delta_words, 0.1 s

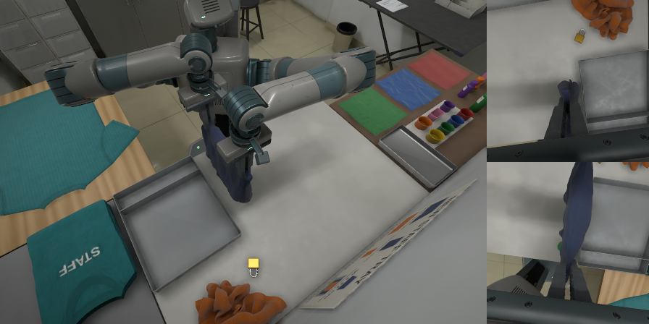R -107 609 511, 0 100 1, -83 0 -55, 8. L 7 610 339, 0 100 1, -83 0 -55, 9. Base. Camera 1715, 1 85 52, 100 -1 0

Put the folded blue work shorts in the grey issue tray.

R left 1 up 1 away 1 tipaway 0 close 3 L left 1 up 1 tipaway 0 close 7 B543475500
